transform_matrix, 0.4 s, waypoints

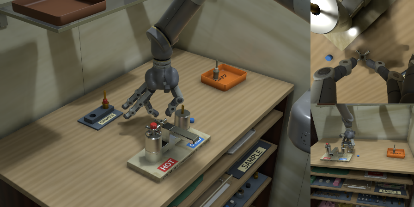R 690 -124 62, 0 0 -100, 72 70 0, 22, tips 0 -25 174, 30 121 160, 0 20 176, -30 124 158. Camera -88 923 860, 53 -68 -51, -79 -61 0
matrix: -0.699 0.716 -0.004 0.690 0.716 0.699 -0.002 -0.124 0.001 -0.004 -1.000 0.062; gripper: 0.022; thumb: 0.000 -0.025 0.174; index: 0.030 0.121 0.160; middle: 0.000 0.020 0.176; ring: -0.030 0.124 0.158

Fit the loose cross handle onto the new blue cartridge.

matrix: -0.699 0.715 0.004 0.691 0.715 0.699 -0.003 -0.124 -0.005 0.000 -1.000 0.060; gripper: 0.031; thumb: 0.000 -0.028 0.176; index: 0.030 0.126 0.156; middle: 0.000 0.026 0.178; ring: -0.030 0.125 0.157
